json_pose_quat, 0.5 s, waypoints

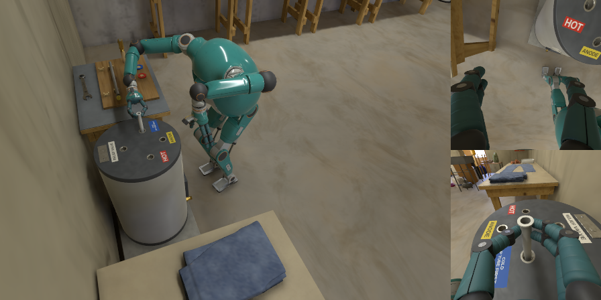R 548 9 907, 24 92 -32, 97 -25 1, 12, tips 0 -15 144, 12 15 146, -12 14 146. L 424 428 1029, 0 0 -100, 0 -100 0, 126, tips 0 75 145, 12 -74 147, -12 -74 147. Base. Camera 943 1296 2001, -42 -54 -73, -81 58 3
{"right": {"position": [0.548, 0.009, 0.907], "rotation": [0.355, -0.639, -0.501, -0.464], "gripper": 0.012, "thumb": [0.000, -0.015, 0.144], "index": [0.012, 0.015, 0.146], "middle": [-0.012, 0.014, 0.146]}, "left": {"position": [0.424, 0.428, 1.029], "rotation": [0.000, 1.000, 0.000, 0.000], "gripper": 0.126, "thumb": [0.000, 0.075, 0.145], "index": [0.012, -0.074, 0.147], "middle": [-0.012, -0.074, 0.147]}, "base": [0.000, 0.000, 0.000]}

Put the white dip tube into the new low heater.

{"right": {"position": [0.548, 0.010, 0.885], "rotation": [0.354, -0.639, -0.501, -0.464], "gripper": 0.000, "thumb": [0.000, 0.004, 0.135], "index": [0.012, -0.003, 0.138], "middle": [-0.012, -0.002, 0.139]}}
